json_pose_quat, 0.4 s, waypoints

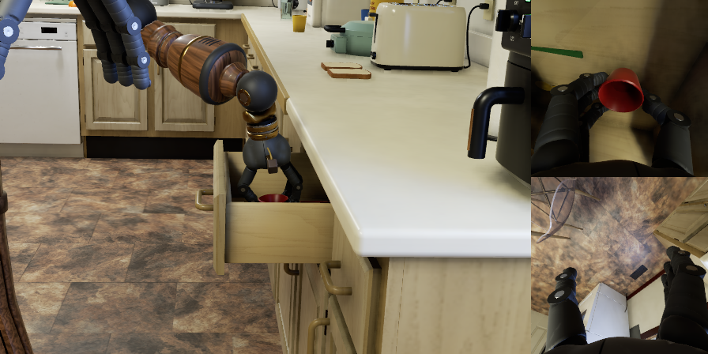R 699 -237 391, 0 0 -100, 0 100 0, 126, tips 0 -75 145, 23 74 147, 0 74 147, -23 74 147. L 383 452 38, 3 23 -97, -71 -68 -18, 48, tips 0 35 145, 23 -25 147, 0 -30 146, -23 -14 146. Camera 1277 -625 500, -62 73 -28, 75 66 3
{"right": {"position": [0.699, -0.237, 0.391], "rotation": [0.000, 0.000, -1.000, 0.000], "gripper": 0.126, "thumb": [0.000, -0.075, 0.145], "index": [0.023, 0.074, 0.147], "middle": [0.000, 0.074, 0.147], "ring": [-0.023, 0.074, 0.147]}, "left": {"position": [0.383, 0.452, 0.038], "rotation": [0.113, -0.915, 0.386, 0.030], "gripper": 0.048, "thumb": [0.000, 0.035, 0.145], "index": [0.023, -0.025, 0.147], "middle": [0.000, -0.030, 0.146], "ring": [-0.023, -0.014, 0.146]}}

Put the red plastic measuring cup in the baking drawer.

{"left": {"position": [0.384, 0.453, 0.028], "rotation": [0.114, -0.915, 0.386, 0.029], "gripper": 0.032, "thumb": [0.000, 0.025, 0.143], "index": [0.023, -0.017, 0.145], "middle": [0.000, -0.025, 0.145], "ring": [-0.023, -0.011, 0.145]}}
